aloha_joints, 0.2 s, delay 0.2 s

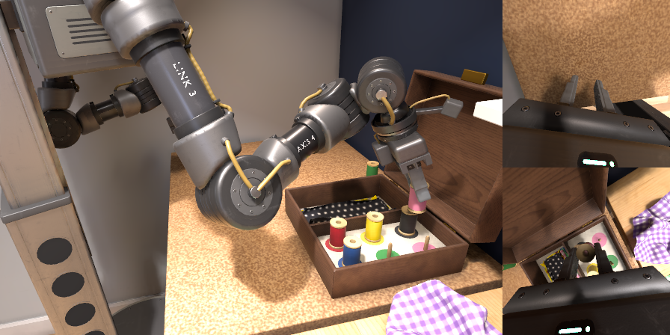R joints 6 25 -1 110 57 -102 -14, 465 -501 145, 32 -25 -91, -62 -79 0, 30. L joints -20 -7 -11 128 -15 -99 -21, 304 127 72, 18 -16 -97, -67 -74 0, 31. Torso joints 834. Camera -60 -784 461, 47 76 -44, 83 -55 -6
[-0.347, -0.120, -0.192, 2.241, -0.257, -1.719, -0.358, 0.28, 0.111, 0.443, -0.021, 1.914, 0.999, -1.777, -0.246, 0.27, 0.834]

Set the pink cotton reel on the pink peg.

[-0.347, -0.120, -0.192, 2.241, -0.257, -1.719, -0.358, 0.28, 0.117, 0.385, 0.126, 1.852, 1.004, -1.728, -0.399, 0.00, 0.834]
